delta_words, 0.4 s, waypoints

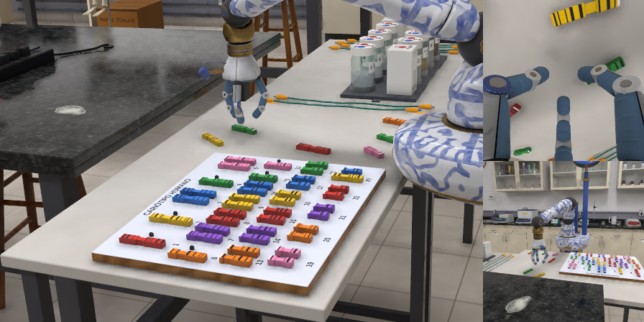R -26 586 1863, 1 100 1, 27 -1 96, 41, tips 0 -28 147, 24 14 147, -25 14 146. Base. Camera 1506, -2 35 93, 100 5 0

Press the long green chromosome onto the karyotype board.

R right 17 down 17 away 62 cw 24t500501500i500500500m500500500 B500500500
